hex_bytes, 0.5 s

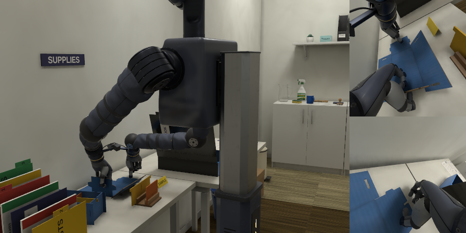R -224 567 1719, 1 100 -7, -10 7 99, 20, tips 17 22 107, 17 71 108, 6 43 74, -10 40 66, -22 39 60. L -304 544 1505, 5 96 -29, -19 -28 -94, 32, tips 16 -21 107, 20 -35 72, 6 -101 124, -13 -109 121, -21 -39 60. Base. Camera 577, 0 15 99, 100 1 0

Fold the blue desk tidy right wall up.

80F82181C800800800C98800800800800800800800800800800800800800800800800800800800800800A67800800800800800800800800800800800800800800800800800800
